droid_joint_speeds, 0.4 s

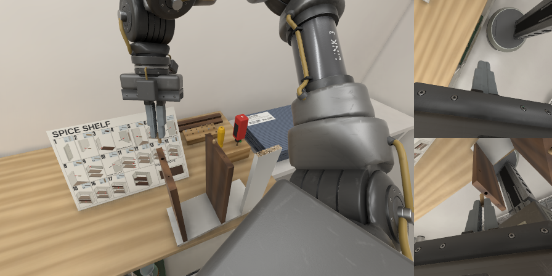R joints 137 36 -109 116 -66 52 44, 399 -184 377, -21 24 -95, -72 -69 -1, 6. L joints 149 59 -122 123 -72 46 -120, 384 321 360, -4 -34 -94, -99 15 -1, 0. Torso joints 781. Base. Head -44 42. Camera 110 -57 624, 54 -52 -67, -69 -72 0

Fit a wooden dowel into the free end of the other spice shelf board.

[-0.05, -0.02, 0.07, 0.09, 0.07, 0.01, 0.04, 1.00, 0.00, 0.01, 0.00, 0.00, 0.00, 0.00, -0.01, 1.00, 0.000, 0.000, 0.000, 0.000, 0.00, 0.00]
